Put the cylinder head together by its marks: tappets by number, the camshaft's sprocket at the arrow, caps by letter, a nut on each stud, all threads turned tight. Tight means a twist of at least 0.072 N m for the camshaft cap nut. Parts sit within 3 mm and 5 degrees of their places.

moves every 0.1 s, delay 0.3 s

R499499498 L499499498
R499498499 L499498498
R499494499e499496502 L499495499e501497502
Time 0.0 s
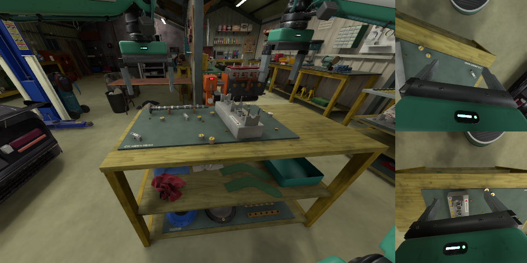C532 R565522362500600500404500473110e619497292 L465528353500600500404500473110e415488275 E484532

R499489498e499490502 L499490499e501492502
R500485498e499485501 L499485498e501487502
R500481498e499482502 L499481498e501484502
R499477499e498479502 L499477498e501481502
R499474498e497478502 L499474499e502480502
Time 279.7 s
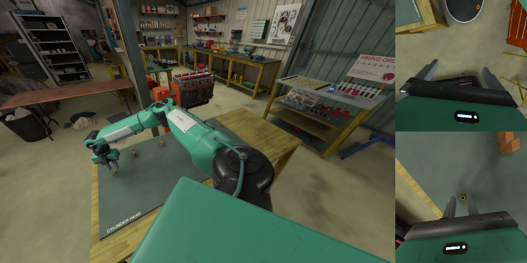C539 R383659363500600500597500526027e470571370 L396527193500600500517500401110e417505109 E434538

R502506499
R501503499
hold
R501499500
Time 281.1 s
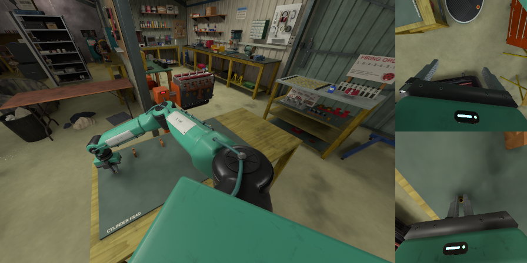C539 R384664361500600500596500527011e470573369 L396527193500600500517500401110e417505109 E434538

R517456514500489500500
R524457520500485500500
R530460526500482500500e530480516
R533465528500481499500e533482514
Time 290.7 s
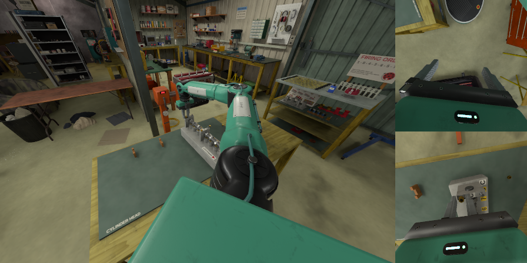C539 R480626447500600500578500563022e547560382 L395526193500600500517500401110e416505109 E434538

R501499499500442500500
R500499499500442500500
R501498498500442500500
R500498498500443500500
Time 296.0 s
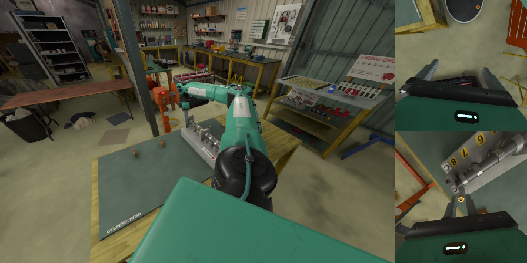C539 R480627447500600499527499404022e546560383 L395528193500600500517500401110e416506108 E434538

R500498499501442501500
R501499499500442500500
R501498499500442500500
R500498498500443500500
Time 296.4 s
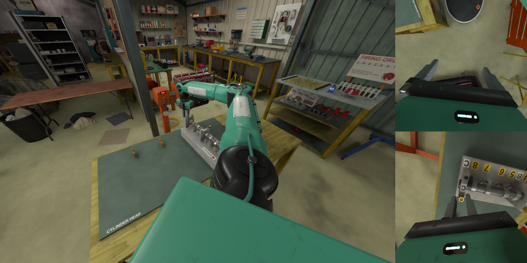C539 R480626447500600500589500455022e546560383 L395527193500600500517500401110e416506108 E434538

R501499498500442500500
R501498498500442500500
R501498499500443500500
R500498499500442500500e497497501 Le499501501
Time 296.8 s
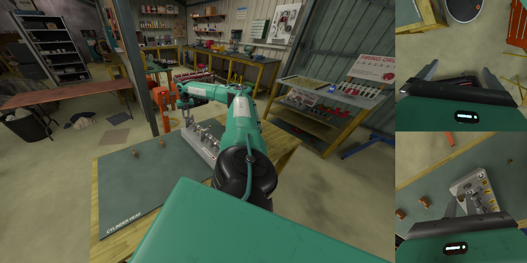C539 R481626447500600500597500526022e547560382 L395527193500600500517500401110e415506108 E434538

R500499499500442500500
R500498499500442501500
R501499498500443500500
R501499498500443500500
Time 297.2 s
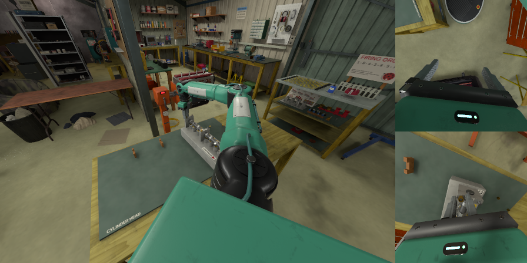C539 R481626447501600500546500589022e546560383 L395527193500600500517500401110e415506109 E434538

R500498498500442500500
R501498499500442500500
R501498499500442500500
R501499499500442500500e497497501 Le499501501
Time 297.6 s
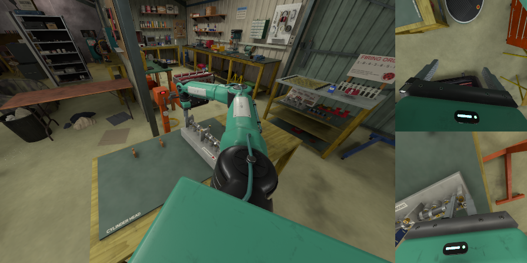C539 R480626447500600500456500590022e547560382 L395527193500600500517500401110e415505109 E434538

R501499498500442500500
R500497499500445500500
R501498499500454500500
R500499499500468500478
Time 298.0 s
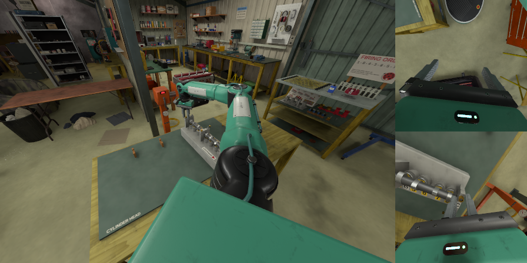C539 R481626447500600500404500528022e547560382 L395527193500600500517500401110e415505109 E434538

R500499498500483500500
R500500498500493500500
hold
hold
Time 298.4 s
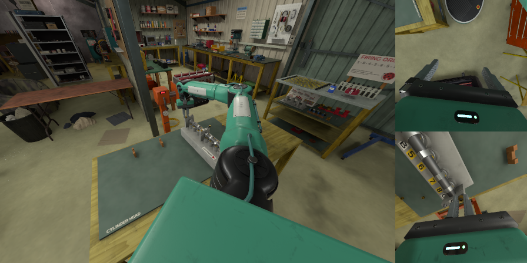C539 R481625448500600500404500473013e547559383 L395527193500600500517500401110e415505109 E434538

R500500498500516500500
R500500498500533500500
R500500498500546500500
R500500498500554500500
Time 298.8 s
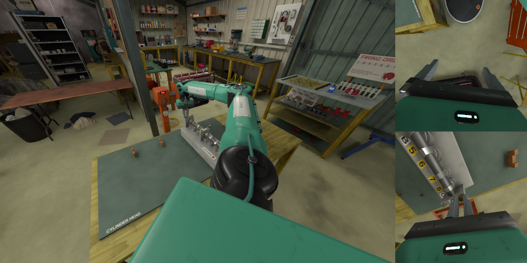C539 R480625448500600500405500469012e546560383 L395527193500600500517500401110e415505109 E434538

R500500498500557500500
R500500498500559500500
R500499498500559500500e498497500 Le499500501
R500499498500559500500 Le502497501
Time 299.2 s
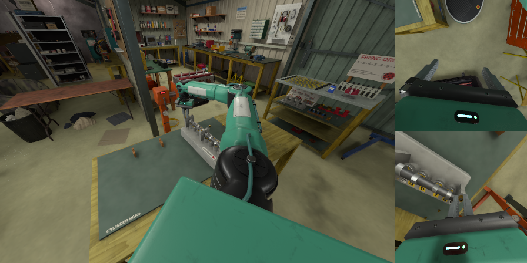C539 R480625448500600500406500535011e546560383 L395527193500600500517500401110e415505109 E434538

R500499498500559500500
R500499498500559500500
R499499499500559500500
R499499499500558500500
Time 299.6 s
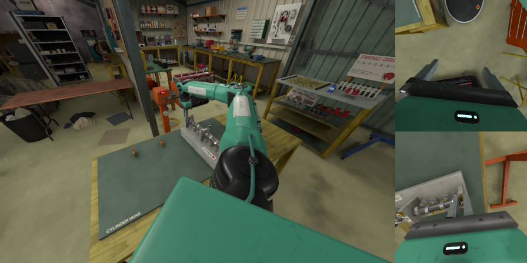C539 R481625447501600500463501593011e546559383 L395527193500600500517500401110e416505109 E434538

R499499499501558500500
R500499499501558500500
R500499499500557500500
R500499499500557500500e498497501 Le499500501
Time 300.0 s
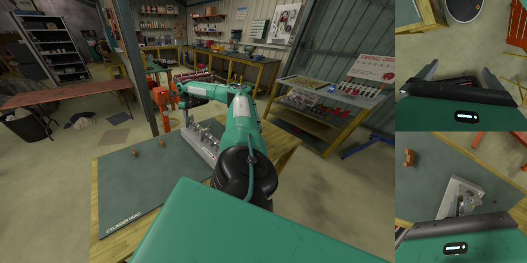C539 R481626448500600499545500589011e546560383 L395527193500600500517500401110e416505109 E434538

R500499499501558500500
R500499499501558500500
R500499499500557500500
R500499499500558500500
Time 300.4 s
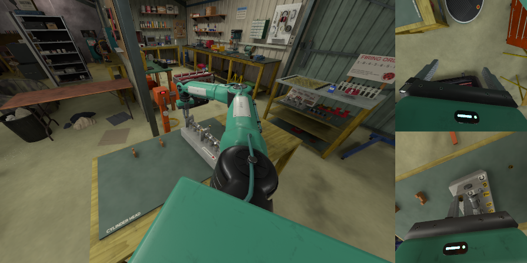C539 R481626447500600499596500527011e546559383 L395527193500600500517500401110e416505109 E434538

R500499499500558500500
R500499499500558500500
R500499499500557499500
R501499499500556499500e497497501 Le499500501
